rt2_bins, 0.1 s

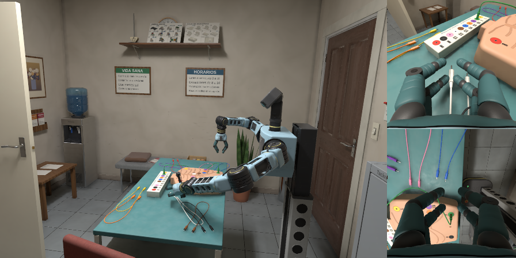R 365 -322 197, 0 -8 -100, -100 0 0, 23, tips 18 -20 131, 19 20 131, -19 20 131, -19 -19 131. L 615 138 68, 63 -62 -47, -71 -71 -1, 17, tips 19 17 131, 19 -17 131, -19 -11 130, -19 10 130. Base. Camera 300 1440 693, 15 -97 -19, -99 -16 2

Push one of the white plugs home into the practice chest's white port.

0 128 128 128 128 128 128 202 128 128 128 128 128 128 128 128 128 128 128 128 128 134 148 128 128 133 216 128 128 128 128 128 128 128 128 128 128 128 128 128 128 128
